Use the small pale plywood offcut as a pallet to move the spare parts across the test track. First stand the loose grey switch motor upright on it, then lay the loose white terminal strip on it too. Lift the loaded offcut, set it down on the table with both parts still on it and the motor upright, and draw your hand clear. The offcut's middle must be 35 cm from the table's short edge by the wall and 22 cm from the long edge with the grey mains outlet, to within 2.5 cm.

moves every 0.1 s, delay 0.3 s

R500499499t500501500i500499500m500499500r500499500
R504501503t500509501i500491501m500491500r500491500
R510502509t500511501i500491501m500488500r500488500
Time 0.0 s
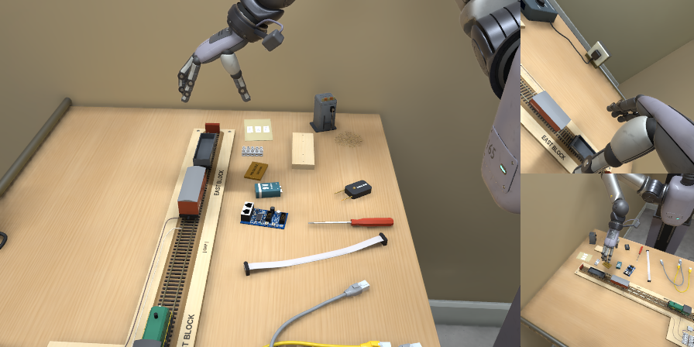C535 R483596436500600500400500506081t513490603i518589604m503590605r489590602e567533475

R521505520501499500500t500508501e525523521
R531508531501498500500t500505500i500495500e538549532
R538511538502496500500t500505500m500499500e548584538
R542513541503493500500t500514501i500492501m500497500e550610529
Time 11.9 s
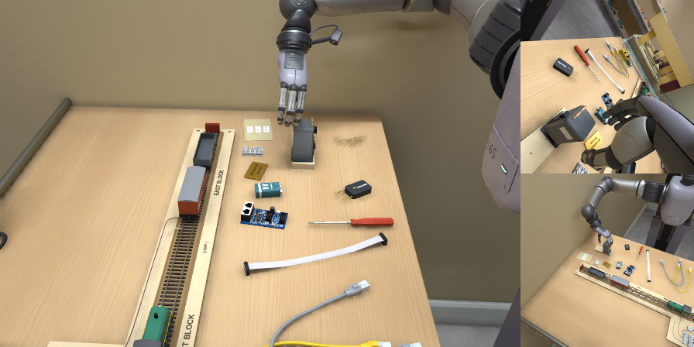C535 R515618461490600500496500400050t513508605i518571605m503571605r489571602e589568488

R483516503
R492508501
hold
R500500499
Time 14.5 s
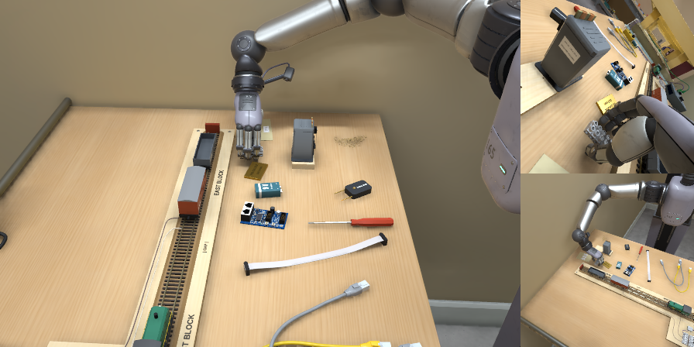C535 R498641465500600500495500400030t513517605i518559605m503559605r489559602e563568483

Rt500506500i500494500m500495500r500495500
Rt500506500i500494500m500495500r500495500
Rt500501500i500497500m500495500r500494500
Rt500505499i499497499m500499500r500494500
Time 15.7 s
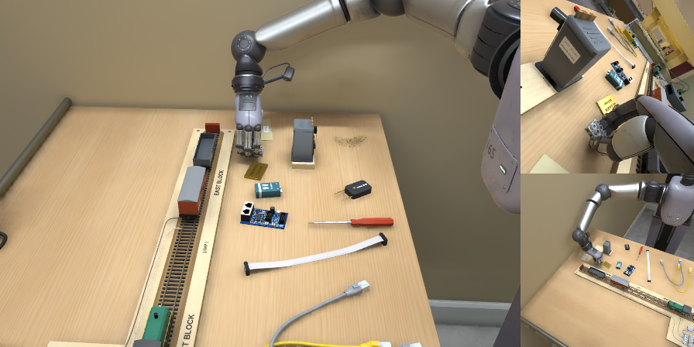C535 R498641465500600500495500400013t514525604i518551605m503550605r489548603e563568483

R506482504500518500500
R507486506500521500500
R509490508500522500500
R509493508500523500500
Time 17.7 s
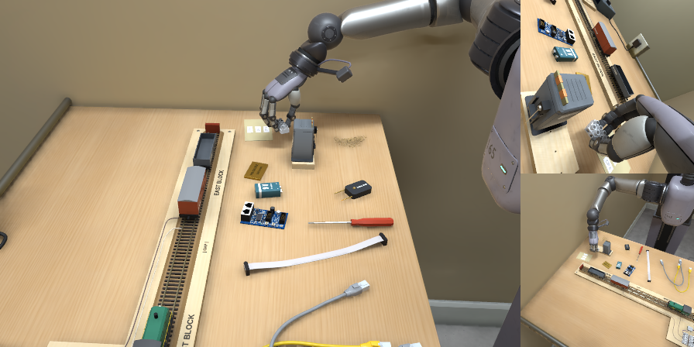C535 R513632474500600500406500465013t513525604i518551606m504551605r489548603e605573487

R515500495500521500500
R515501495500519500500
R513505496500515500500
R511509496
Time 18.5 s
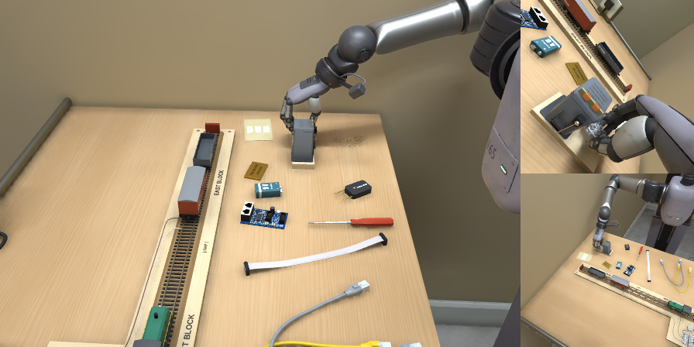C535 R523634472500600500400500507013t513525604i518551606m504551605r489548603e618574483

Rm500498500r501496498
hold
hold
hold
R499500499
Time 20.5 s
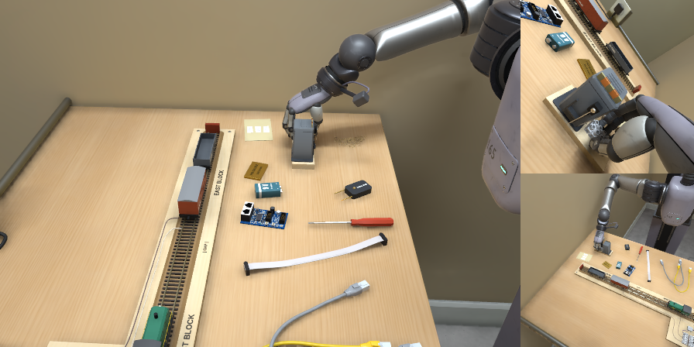C535 R523638472500600500400500499013t513524604i518551606m504550605r490547602e617573483

Rt500506499i499496499m500499500r500499499
Rt500500499i500501500m500499500r500499500
R500499499t500499500i500502500m500502500r500501500
Rt500497500i501503500m500503500r500503500
Rt500497500i500504500m500505500r500504500
Rt500493500i500509500m500510500r500511500
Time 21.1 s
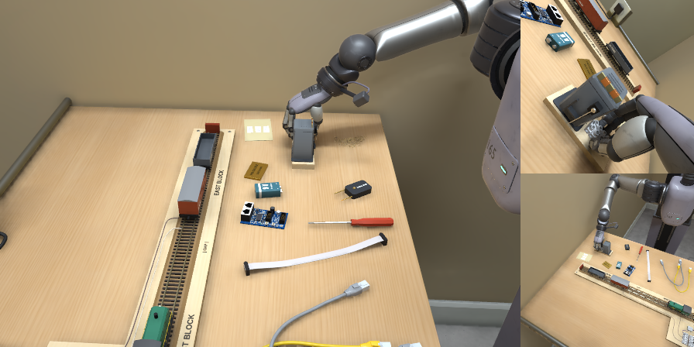C535 R523638472500600500400500499014t513524605i518551606m504550606r490548602e617573483

R499499499500501500500t500486500i500516500m500512500r500520500
R499499499500502500500t500479500i500522500m500522500r500526500
R500499498500503500500t500484500
R500499498500503500500m500513499
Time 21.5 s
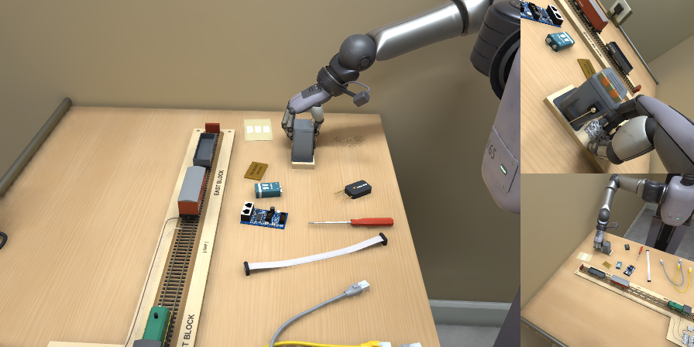C535 R524638472500600500400500499023t513520605i518556606m504555605r490552602e618573483

R500499497500504500500i499504499
R500499497500504500500m500502500
R500499498500504500500
R500499498500504500500
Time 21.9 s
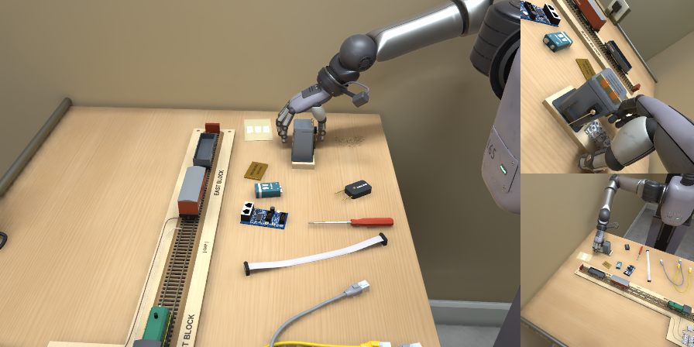C535 R523638471500600500400500501061t513502605i518576606m504575606r489576602e618574483

hold
hold
hold
hold
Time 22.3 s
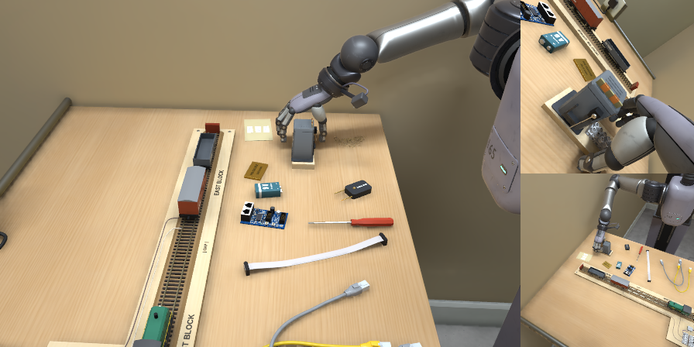C535 R524638471500600500400500506065t513500605i517578605m504578605r489578602e618574483

R500503499t500504500i500494500m500495500r500495500
R500507499
R500509499t500504500i500494500r500495500
R499508499t500504500i500494500m500495500r500495500
R499505499t500504500i500494500m500495500r500495500
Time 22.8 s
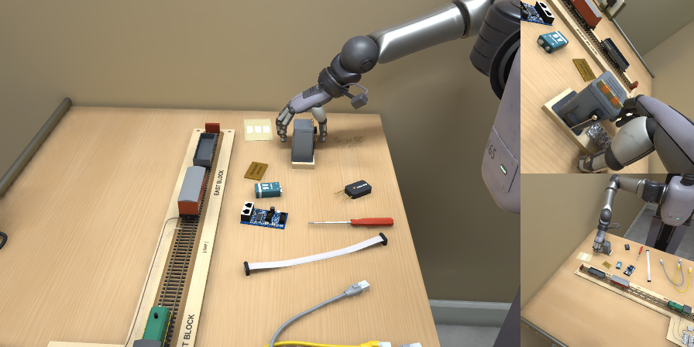C535 R524638471500600500400500507065t513500605i517578605m504578605r489578602e618574483

Rt499504500i500494500m500495500r500495500
R500501499t499504500i500495500m500495500r500495500
Rt500504500i500495500m500495500r500495500
Rt500504500i500495500m500495500r500495500
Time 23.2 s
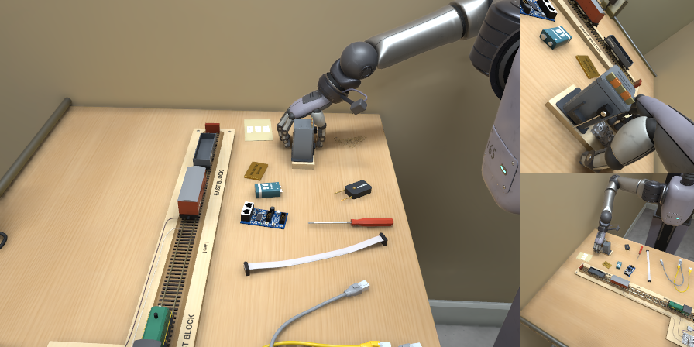C535 R524641470500600500400500507052t513506605i517569605m504571605r490571602e617575483

Rt500504500m500495500r500495500
Rt500499500i500501500m500495500r500495500
Rm500494500r500495500
Rt501512499i500494499m500497499r500499500
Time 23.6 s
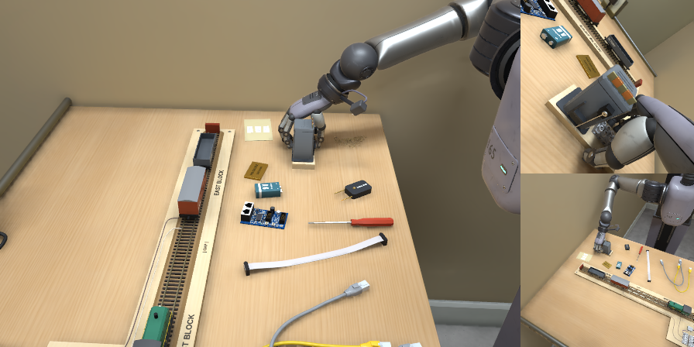C535 R524641470499600500400500507043t513509605i517564605m504566606r490566602e617575483

Rt501526495i500487498m500496498r500498499
Rt502536491i500482496m500493497r500496499
Rt502533491
Rt502533491i499481495m500489497r500496499
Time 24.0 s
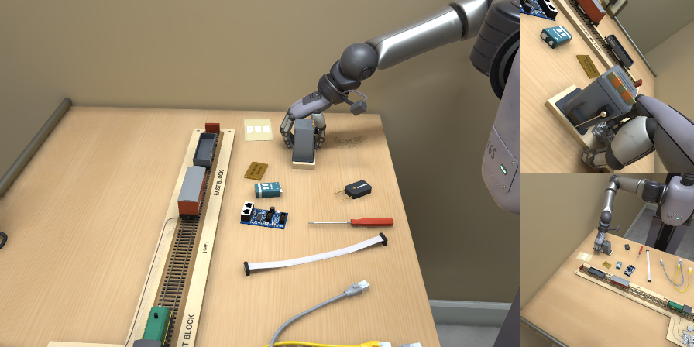C535 R524641470500600500400500507043t513508605i517564605m504561606r489561602e617575483

Rr501495499
R499497499
R500493499498500500500i500481495
R500489499497500500500
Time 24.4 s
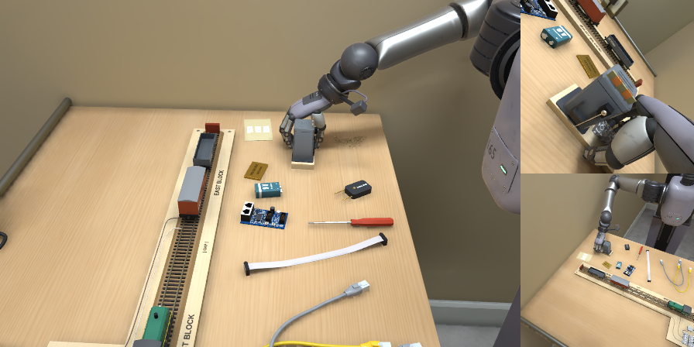C535 R524641470500600500400500507038t513512605i518562605m504562605r489562602e617575483

R500488499496500500500
R500489499496500500500
Rt500533490
hold
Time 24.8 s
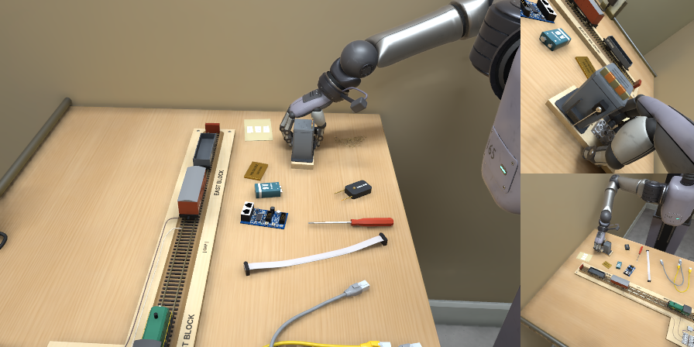C535 R524640470500600498400500507038t514511605i517562605m503562605r490561602e618574483

hold
hold
R496493498
R492486496
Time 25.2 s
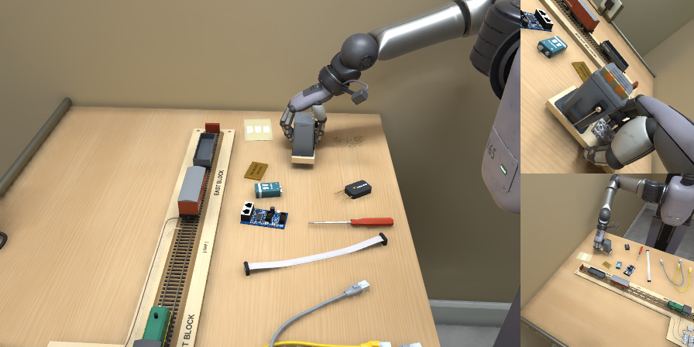C535 R524637470500600494400500507038t513511605i517562605m503562605r490561602e618574482

R483478492
R475473488
R465469484
R458469481
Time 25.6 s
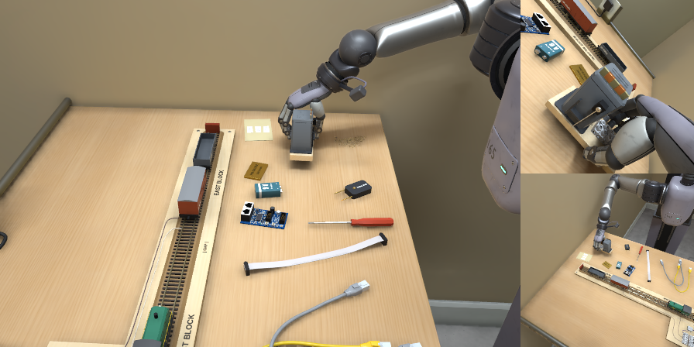C535 R522635470500600495400500507038t513511605i517562605m503562605r490561602e618574483

R452472478
R449477476
R447484475
R445490475
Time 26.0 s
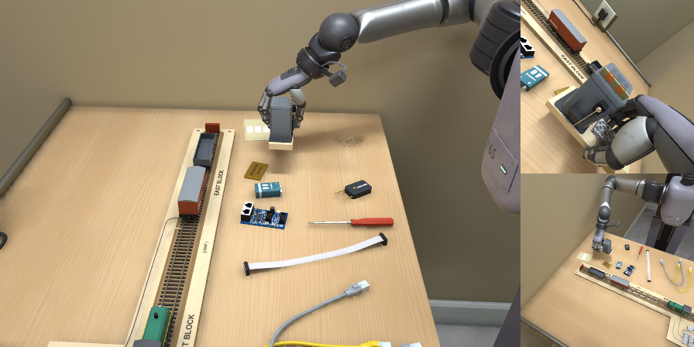C535 R510625465500600494400500507038t513511605i517562605m503562605r490561602e607573486

R445495475500500501500
R444497475
R445498474
R444498474
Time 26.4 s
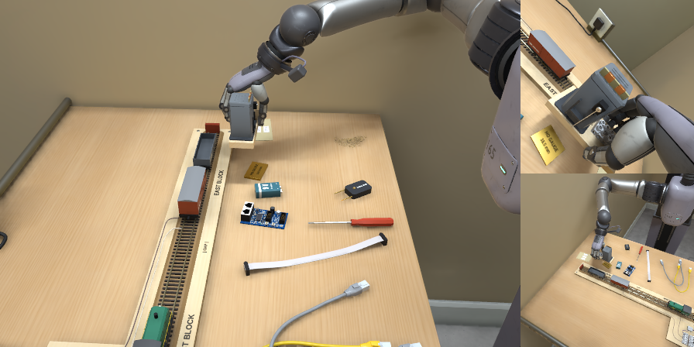C535 R492620457500600494400500507038t513511605i517562605m503562605r490561602e586568488

R445499474
R445500475t499533490r500496500e447495471
R446503475e448502467
R447509475
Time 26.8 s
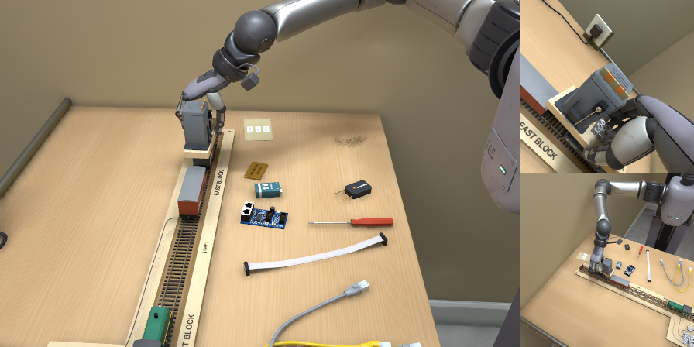C535 R472620449500600494400500507038t513511605i517562605m503562605r490561602e565563484

R449518476
R452525478
R457530481
R462531483
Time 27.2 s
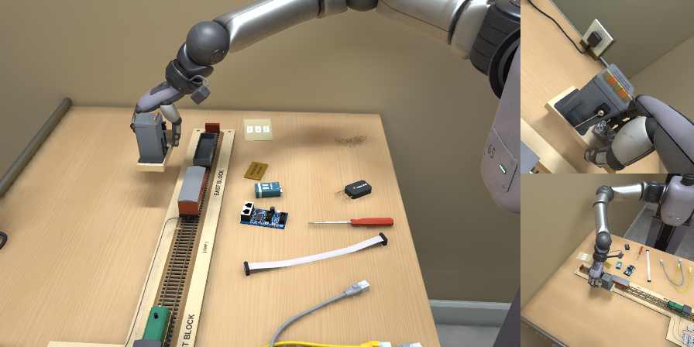C535 R453622441500600494400500507038t511511604i517562605m503562605r489562603e547562473

R470530486
R477528490
R486522494501500501500t502533491r500494499
R493516497502500500500
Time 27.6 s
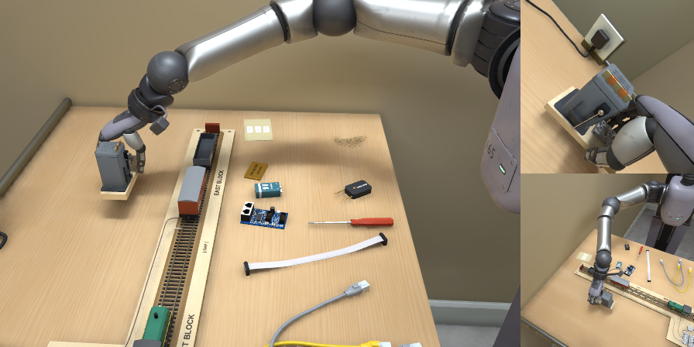C535 R438632435500600494400500507038t511511604i517562605m503562605r489562603e533568458

R498510498503500500500
R500505499
R500502499
hold
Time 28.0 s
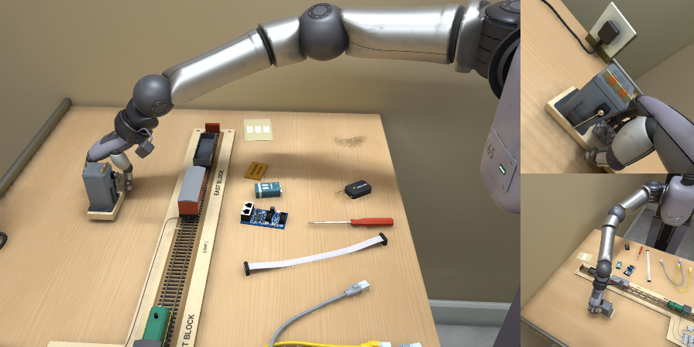C535 R433640433500600495400500507038t511511604i517562605m503562605r489562603e527574448

hold
Rt503533490
hold
hold
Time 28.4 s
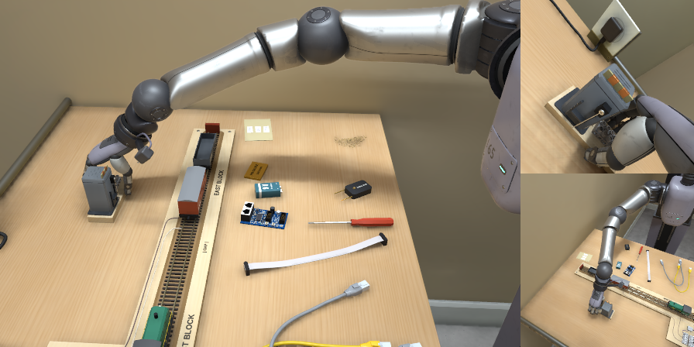C535 R433641433500600497400500507038t511511604i517562605m503562605r489562603e527575447

hold
hold
R502498499
hold
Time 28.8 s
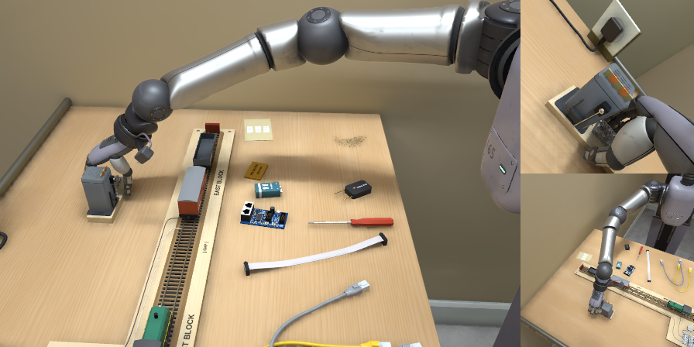C535 R433641433500600497400500507038t512511604i517562605m503562605r489562603e527575447

R502498500
hold
hold
hold
Rt501525495i500486497m500492498r500496499
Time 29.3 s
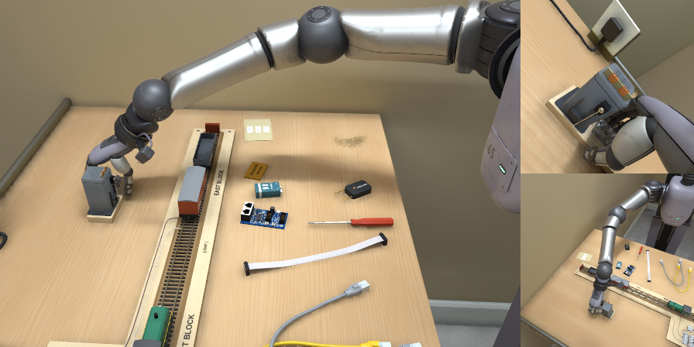C535 R433641433500600497400500507038t512511604i517562605m503562605r489562603e527575447

Rt500509499i500495499m500497499r500499500
Rt500499500i500501500m500501500r500501500
Rt500498500i500502500m500502500r500502500
Rt500497500i500503500m500504500r500504500
Rt500497500i500504500m500504500r500505500
Rt500494500i500510500m500509500r500511500
Rt500496500i500508500
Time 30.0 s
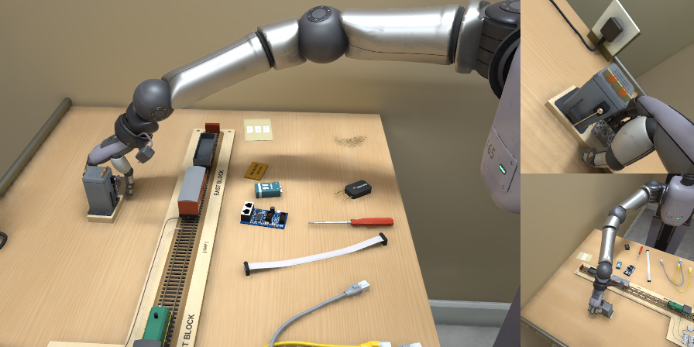C535 R433641433500600497400500507043t512508605i517564605m503564606r489563603e527575447

Rt500498500r501506500
Rt500501500
hold
hold
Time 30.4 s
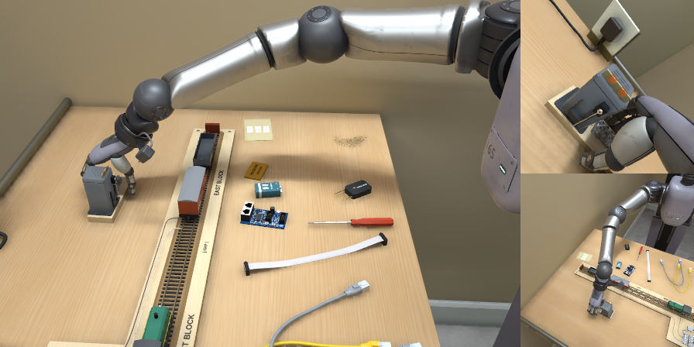C535 R433641433500600497400500507055t512504605i517572605m503571606r489572603e527575447

R502489501t500492500i501509500m500509500r500509500
R504478503t500490500i501510500m500511500r500510500e506490513
R510461508
R517449511i500504500r500504499
R526442512499500502500
R534443511497500503500
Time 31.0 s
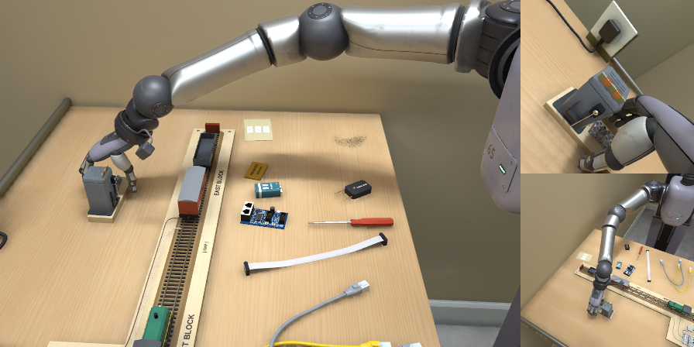C535 R434639433500600497400500507068t512499605i518580605m503579606r490580603e528573449

R536448510496500503500e536476542
R535456509496500503500e534485536
R527465506497500502500
R520475504
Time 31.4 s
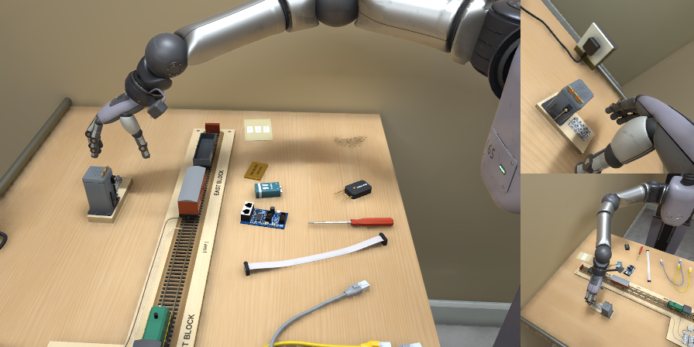C535 R441621437497600496400498507076t512495605i518584605m503584606r490584602e535562461

R511485502499500501500
hold
hold
hold
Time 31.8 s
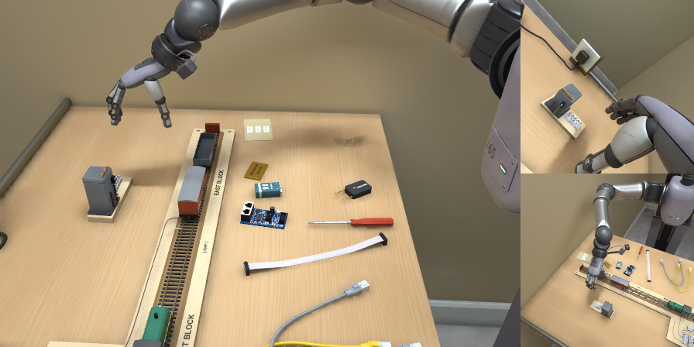C535 R451608440494600492400495507076t512495605i518584605m503584606r490584602e545558471

hold
hold
hold
hold
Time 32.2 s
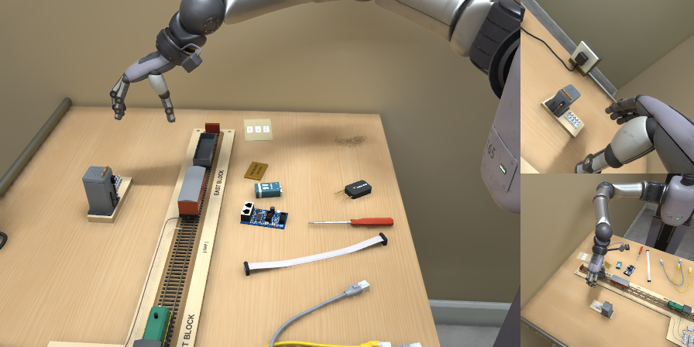C535 R452607440494599492400494508076t512495605i518584605m503584606r490584602e547557472

hold
hold
hold
hold
